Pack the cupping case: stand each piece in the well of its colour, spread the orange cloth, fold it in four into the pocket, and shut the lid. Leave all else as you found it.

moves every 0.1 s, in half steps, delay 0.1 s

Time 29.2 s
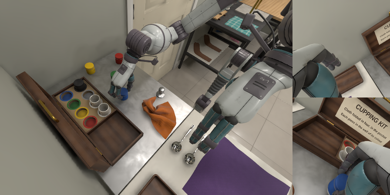C556 R486651355500600500432500427040t522527653i530586655m506589655e560636464 L549585289499600500569500573119t522514652i530370654m506370654e667563257

R454420496t500515497
R422448496500496500500
R401478496
R394492496499496498500
R391500495
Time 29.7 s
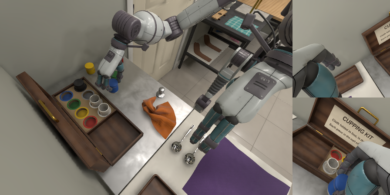C556 R470636354500600500434500425040t521527653i530585655m506588654e547627456 L549585289500600500569500573119t522514652i530370654m506370654e667563257

R391498495498498501500
R394498496499498503500
R392500497499498503500
R391502495499498503500
R391502495499496503500
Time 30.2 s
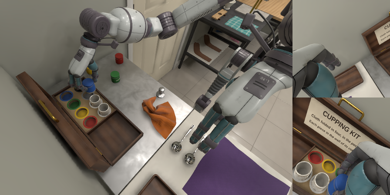C556 R442636352501600500436501423040t521527653i530585655m506588654e535615444 L549585289499600500569500573119t522514652i530370654m506370654e667563257

R393504494
R399510495499498503500
R419528495499498503500
R443544498
R469552499
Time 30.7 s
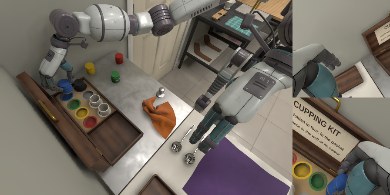C556 R418640351501600500438501421040t521527653i530585655m506588654e526602430 L549585288499600500569500573119t522514652i530370654m506370654e667563257

R486548499
R496530500
hold
hold
R502500499
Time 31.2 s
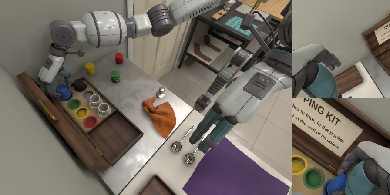C556 R415647351500600500438500421040t521527653i530585655m506588654e527602428 L549585289499600500569500573119t522514652i530370654m506370654e667563257

R502502499
hold
Rt502515497
R502504499
R502508499
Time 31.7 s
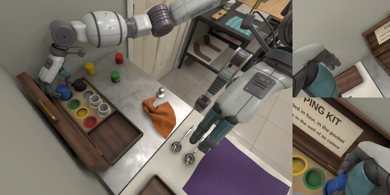C556 R415647351500600500438500421040t522527653i530585655m506588654e527602428 L549585289500600500569500573119t522514652i530370654m506370654e667563257

R503512501
R502512499
R502514499t501514497i500492498m500495499
R500512500t500511498i500494498
R501512502
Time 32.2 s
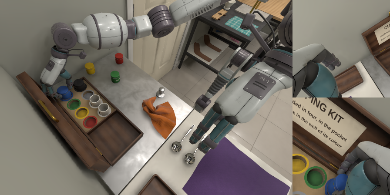C556 R416650350500600500438500421040t522527653i530585655m506588654e527603428 L549585289499600500569500573119t522514652i530370654m506370654e667563257

R500512500i499494499
R500512500
R500512500
R500512500
hold
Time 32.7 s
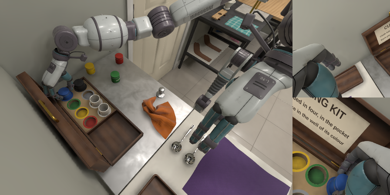C556 R416654350500600500438500421040t522527653i530586655m506588655e528604427 L549585289499600500569500573119t522514652i530370654m506370654e667563257

hold
hold
Rt500510499i500494499m500496499
R501502502t500504500i500498500m500498500
R502502503t500499500i500501500m500501500
hold
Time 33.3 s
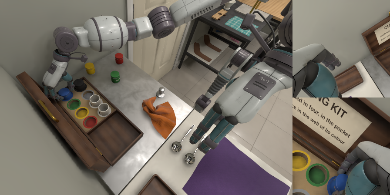C556 R416654351500600500438500421041t522526654i530586655m505589655e528604428 L549585288499600500569500573119t522514652i530370654m506370654e667563257

R502500503t500499500i500501500m500501500
R501494502t500499500i500501500m500501500
R501478502503500501500t500497500i500502500m500502500
R503460505505502504500t500495500i500507500m500506500
R513448527508504509500t500492500i500510500m500508500
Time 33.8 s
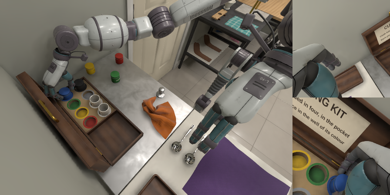C556 R416650351499600501438500422048t522523653i530590655m505592655e528604429 L549585289500600500569500573119t522514652i530370654m506370654e667563257

R526454554511504512500t500495500
R534472580511504512500
R540486590510504513500
R541500596510504510500
R543502595510502510500
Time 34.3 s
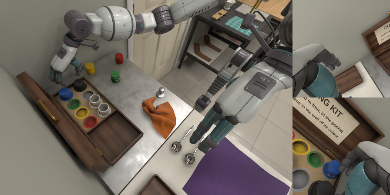C556 R424644370488599510435500424060t522518653i530598655m505599655e534613453 L549585289499600500569500573119t522514652i530370654m506370654e667563257

R540500595510504510500
R542502594510504510500e540516595
R541504592512504509500e540512590
R538508584510504510500
R526524561507502505500
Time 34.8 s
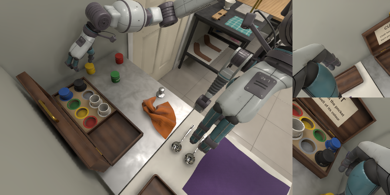C556 R434645394478596520432500426060t522518653i530598655m505599655e544617477 L549585289499600500569500573119t522514652i530370654m506370654e667563257

R513532532504500502500
R501524511m501499500
hold
hold
hold
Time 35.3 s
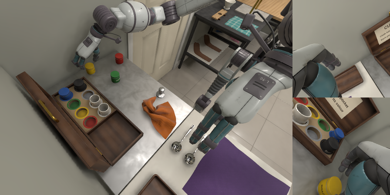C556 R435649398477595521432500426060t522518653i530598655m506598655e547618481 L549585288499600500569500573119t522514652i530370654m506370654e667563257

hold
hold
R502516499t500502500i500497500m500497500
R504530500t500505500i500494500m500494500
R509540500
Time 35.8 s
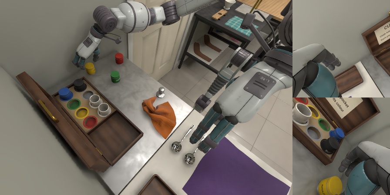C556 R436652398477595521432500426056t522519653i530596655m506595655e548619481 L549585289499600500569500573119t522514652i530370654m506370654e667563257

R506534499t500505500i500494500m500494500
R503522498t499504500i500493500m500494500
Rt499504500i500493500m500494500
Rt500504500i500493500m500494500
Rt500500499i500493499m500499499
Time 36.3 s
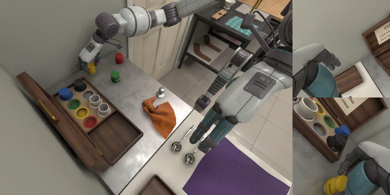C556 R437656398477595521432500426042t521524654i530586655m506588655e549621481 L549585289499600500569500573119t522514652i530370654m506370654e667563257

Rt500499500i500493500
R501502502499502498500t500505499i500497499m500497499
Rt501512499i500496499m500495499
R500496500500500500500
R499478498t501512498i500495499
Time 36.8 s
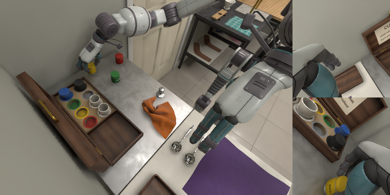C556 R437656398478595521432500427040t521525653i530583655m506587655e549621481 L549585289499600500569500573119t522514652i530370654m506370654e667563257

R499454498m500495499
R499424494t500512498i499494498
R500408484t500512498i499493498m500494498
R500420456t500514498i499492498m500493498
R503448425t501515497i500491498
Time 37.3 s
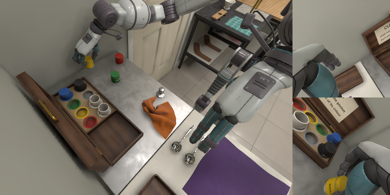C556 R437638392477595521432500427039t522525653i530582655m506587655e544616480 L549584289499600500569500573119t522514652i530370654m506370654e667563257

R504480401
R502492393i500492498
R502500391
R503500392
R503498392
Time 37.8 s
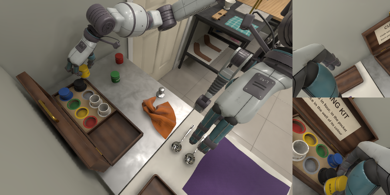C556 R438636368478595521432500427039t522526653i530582655m506587655e538617458 L549585288500600500569500573119t522514652i530370654m506370654e667563257

R506500393
R505500391
R503502392500500500500
R502504393
R505510399
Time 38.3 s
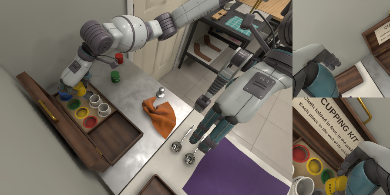C556 R438636341478595522432501427039t522526653i530582655m506587655e535615435 L549585288500600500569500573119t522514652i530370654m506370654e667563257

R504526417
R502542443
R502552471
R501546490
R500528500
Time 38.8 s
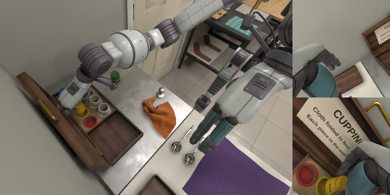C556 R439646328478595522432501427038t522526653i530582655m506587655e537616423 L549585288500600500569500573119t522514652i530370654m506370654e667563257

Rt499510498i499495499m501494498
hold
hold
hold
R501502497
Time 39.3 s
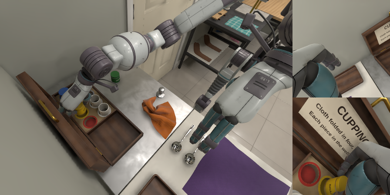C556 R439647328478595521432500427039t521525653i530582655m506586655e538617424 L549585288499600500569500573119t522514652i530370654m506370654e667563257

R502506495
R502508492
R503510494
R502510496
R500512500
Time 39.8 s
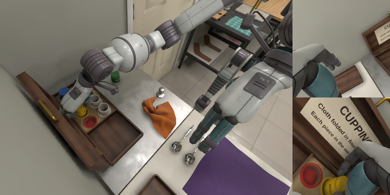C556 R440649326478595521432500427039t521525653i530582655m506586655e538617423 L549585288499600500569500573119t522514652i530370654m506370654e667563257

R498512501
R500512500
R501512502
R501512502
R500512500
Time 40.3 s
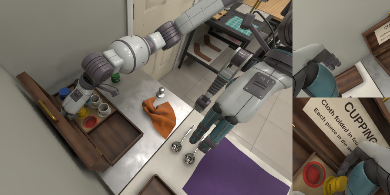C556 R440652326478595521432500427039t521525653i530582655m506586655e539618423 L549585289499600500569500573119t522514652i530370654m506370654e667563257

R500512500
R500512500t500513498i500494499
Rt500514498i500493498m500493498
Rt501516498
R498500501i500493498
